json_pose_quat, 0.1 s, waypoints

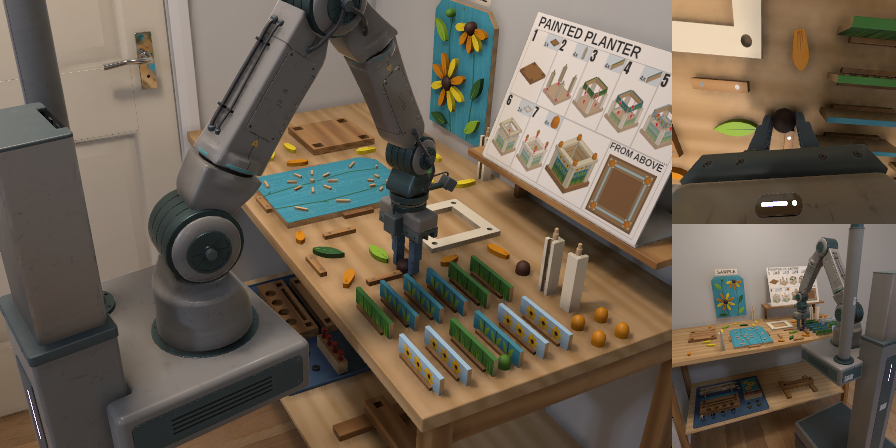R 474 10 19, 1 0 -100, 0 -100 0, 33. Base. Camera -302 -877 739, 50 72 -48, 82 -57 -1
{"arm": {"position": [0.474, 0.010, 0.019], "rotation": [0.001, -1.000, -0.001, -0.003], "gripper": 0.033}, "base": [0.000, 0.000, 0.000]}

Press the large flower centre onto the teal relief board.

{"arm": {"position": [0.474, 0.012, 0.034], "rotation": [0.000, -1.000, 0.000, 0.000], "gripper": 0.000}}
